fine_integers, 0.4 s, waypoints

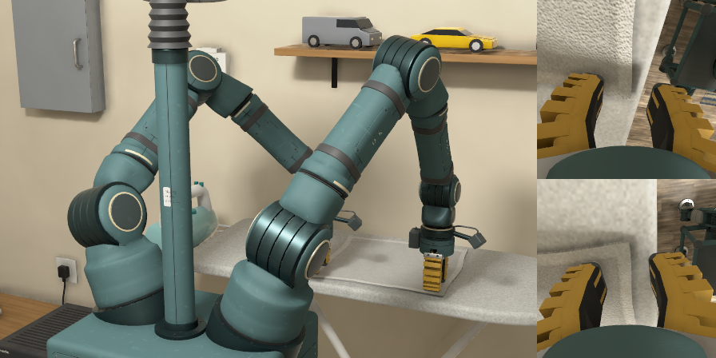R 482 -328 914, 0 0 -100, -100 -4 0, 38. L 472 -66 914, 0 1 -100, -100 -4 0, 38. Camera -1028 -663 1521, 87 42 -25, 43 -90 -1
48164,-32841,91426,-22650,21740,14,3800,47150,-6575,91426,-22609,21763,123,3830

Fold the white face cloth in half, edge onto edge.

48082,-32899,89342,-22812,21564,23,3619,47148,-6555,89305,-22578,21793,106,3642
